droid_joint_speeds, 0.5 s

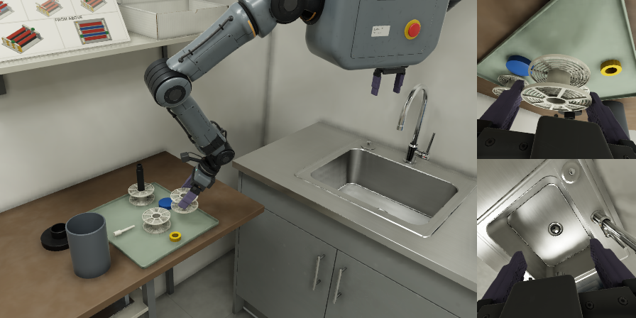R joints -45 120 9 129 -46 -6 141, 314 -380 371, 0 0 -100, 0 -100 0, 94. L joints 7 58 -75 96 -4 -70 -31, 242 440 101, 20 54 -82, -94 35 0, 91. Torso joints 762. Base. Camera -923 739 888, 81 -34 -47, -37 -93 4

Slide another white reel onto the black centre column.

[0.01, 0.00, 0.00, 0.00, -0.01, 0.00, 0.00, 0.00, -0.20, 0.23, 1.00, 0.27, -1.25, 0.05, 0.49, 0.09, -0.003, 0.000, 0.000, 0.000]
